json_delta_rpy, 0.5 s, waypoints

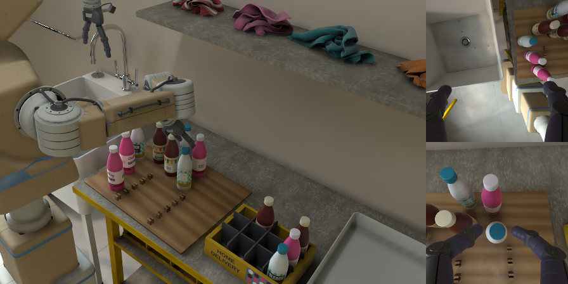R 529 -119 218, 52 1 -86, 2 -100 0, 40, tips 0 -28 146, 0 28 146. L 454 280 454, 0 0 -100, 0 -100 0, 126, tips 0 75 146, 0 -74 147. Base. Camera -275 -959 1051, 61 54 -58, 70 -71 7

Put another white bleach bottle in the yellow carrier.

{"right": {"position": {"x": 0.7, "y": -2.0, "z": -0.3}, "rotation": {"roll": 0.1, "pitch": -0.4, "yaw": -0.8}, "grip": 0.31, "thumb": {"thumb_x": 0.0, "thumb_y": 0.0, "thumb_z": 0.1}, "index": {"index_x": 0.0, "index_y": 0.1, "index_z": -0.1}}, "left": {"position": {"x": 0.1, "y": 0.0, "z": -0.1}}}
